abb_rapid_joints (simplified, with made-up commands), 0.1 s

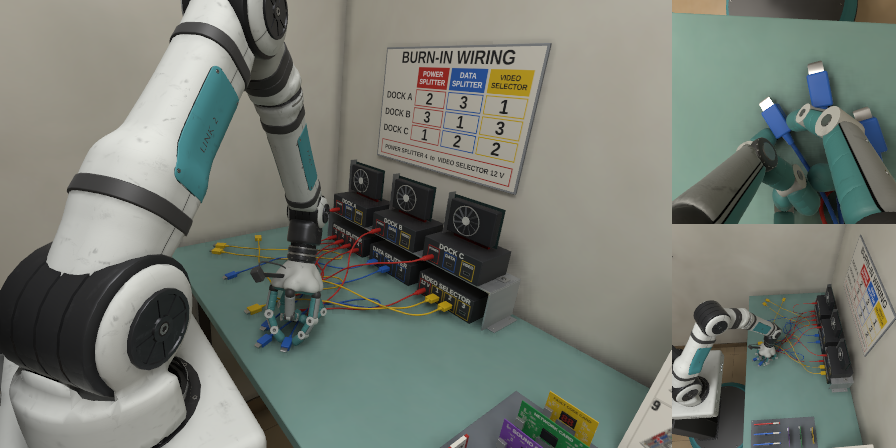R joints -36 35 114 -3 56 -4, 368 211 814, -31 -28 -91, 68 60 -42, 39, tips 0 28 100, 16 -5 147, 16 22 108, -16 22 108, -14 -5 148. Torso joints 633. Base. Camera 51 -343 1305, 56 75 -36, 81 -58 6
MoveAbsJ [-36.1,34.7,113.9,-3.0,56.2,-3.5], v10, fine, tool0;
g_MoveTo 38.8;
Set_thumb [0.0,28.3,100.1];
Set_index [16.4,-4.8,147.5];
Set_middle [15.7,22.0,108.1];
Set_ring [-15.7,21.8,108.1];
Set_little [-13.9,-5.2,148.0];
Set_torso [633.2];
Set_base [0.0,0.0,0.0];

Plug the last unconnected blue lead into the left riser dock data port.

MoveAbsJ [-36.1,34.9,113.9,-2.8,56.0,-3.7], v20, fine, tool0;
g_MoveTo 38.4;
Set_thumb [0.0,27.8,99.8];
Set_index [14.0,-4.7,146.4];
Set_middle [15.7,22.1,108.2];
Set_ring [-16.0,21.6,108.2];
Set_little [-10.9,-0.7,143.4];
Set_base [0.0,0.1,0.0];
